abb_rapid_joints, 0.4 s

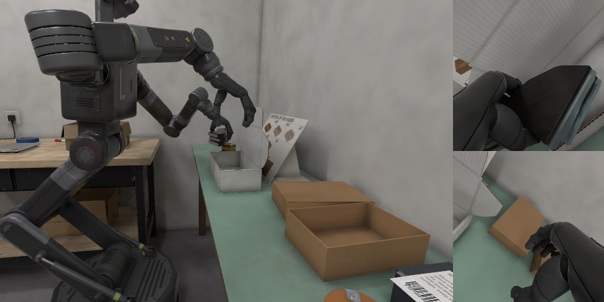R joints 95 69 -81 119 69 -72 47, 473 -278 275, 0 0 -100, 99 10 0, 62, tips 15 8 124, 21 85 125, 4 86 125, -12 86 122, -27 88 109. L joints 37 29 -37 123 17 -104 41, 456 164 151, 0 11 -99, -100 1 0, 41, tips 14 -19 124, 21 -76 125, 4 -75 125, -13 -73 122, -28 -87 110. Torso joints 262. Base. Camera 416 -982 343, 6 98 -21, 100 -5 2
T_ROB_R: MoveAbsJ [95.0,69.1,-81.4,119.5,68.6,-72.0,47.2], vmax, fine, tool0;
T_ROB_R: g_MoveTo 62.4;
T_ROB_R: Set_thumb [14.7,8.0,124.0];
T_ROB_R: Set_index [21.0,85.1,125.1];
T_ROB_R: Set_middle [4.1,85.6,125.3];
T_ROB_R: Set_ring [-12.4,86.0,121.6];
T_ROB_R: Set_little [-27.2,88.2,109.5];
T_ROB_L: MoveAbsJ [37.2,28.8,-36.8,123.3,17.3,-104.4,40.8], vmax, fine, tool0;
T_ROB_L: g_MoveTo 41.4;
T_ROB_L: Set_thumb [14.4,-18.9,124.3];
T_ROB_L: Set_index [20.8,-75.6,125.3];
T_ROB_L: Set_middle [4.1,-74.9,125.2];
T_ROB_L: Set_ring [-12.5,-73.1,121.5];
T_ROB_L: Set_little [-27.8,-86.6,109.9];
Set_torso [262.1];
Set_base [0.0,0.0,0.0];

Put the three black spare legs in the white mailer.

T_ROB_R: MoveAbsJ [95.0,69.2,-81.3,119.5,68.7,-72.0,47.2], vmax, fine, tool0;
T_ROB_R: g_MoveTo 62.0;
T_ROB_R: Set_thumb [14.7,8.3,123.9];
T_ROB_R: Set_index [21.0,84.8,125.6];
T_ROB_R: Set_middle [4.0,85.6,125.3];
T_ROB_R: Set_ring [-12.4,85.7,121.6];
T_ROB_R: Set_little [-27.2,88.3,109.5];
T_ROB_L: MoveAbsJ [46.4,10.0,-48.1,106.7,3.6,-113.3,54.8], vmax, fine, tool0;
T_ROB_L: g_MoveTo 26.7;
T_ROB_L: Set_thumb [16.5,-59.4,108.9];
T_ROB_L: Set_index [20.0,-50.4,118.8];
T_ROB_L: Set_middle [4.1,-61.8,121.4];
T_ROB_L: Set_ring [-12.1,-68.4,120.5];
